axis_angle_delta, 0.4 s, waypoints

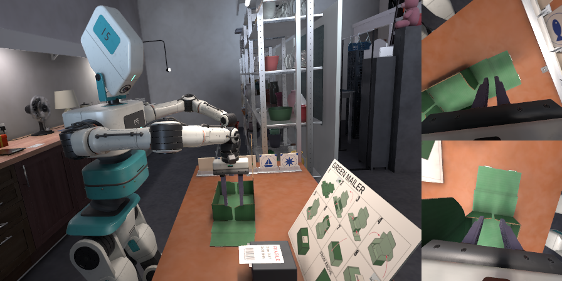R 507 -63 83, 1 0 -100, -100 3 -1, 47. L 496 239 88, 1 -6 -100, 35 94 -5, 18. Base. Camera 550 -1011 552, -11 97 -23, 99 10 -8

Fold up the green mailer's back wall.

right position: -0.3 -0.1 -1.6; rotation: -0.17 0.95 0.27 0.7; gripper: 5.0
left position: 1.9 8.9 -4.5; rotation: 0.18 0.05 0.98 15.0
